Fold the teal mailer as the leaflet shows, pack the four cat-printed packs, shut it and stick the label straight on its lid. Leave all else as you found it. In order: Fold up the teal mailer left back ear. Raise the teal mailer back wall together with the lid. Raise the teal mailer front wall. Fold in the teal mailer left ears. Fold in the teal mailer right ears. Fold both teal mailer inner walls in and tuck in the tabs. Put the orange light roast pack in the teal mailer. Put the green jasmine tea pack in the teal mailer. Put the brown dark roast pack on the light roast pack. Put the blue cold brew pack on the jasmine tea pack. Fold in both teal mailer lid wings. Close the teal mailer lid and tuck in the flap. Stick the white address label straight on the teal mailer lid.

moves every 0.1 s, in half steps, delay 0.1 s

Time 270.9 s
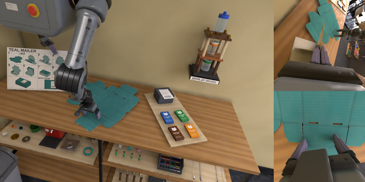C534 R450705468510596528594500466090e451587391 L367646563563569464508449414007e290569529

hold
hold
hold
hold
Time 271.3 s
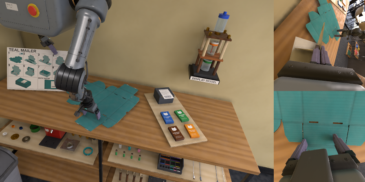C534 R450705468510596528594500466090e451587391 L367646562563569464508449414007e290569529

hold
hold
hold
hold
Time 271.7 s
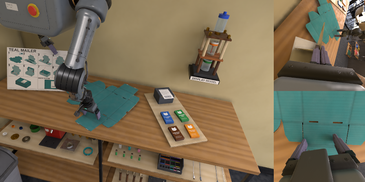C534 R450705468510596528594500466090e451587391 L367646563562569464508449414007e290569529

R500500500
hold
hold
hold
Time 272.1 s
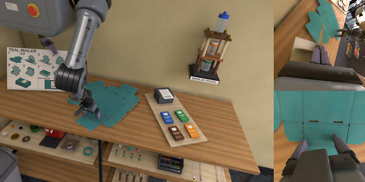C534 R450705468510596528594499466090e451587391 L367646563563569464508449414007e290569528

hold
hold
hold
hold
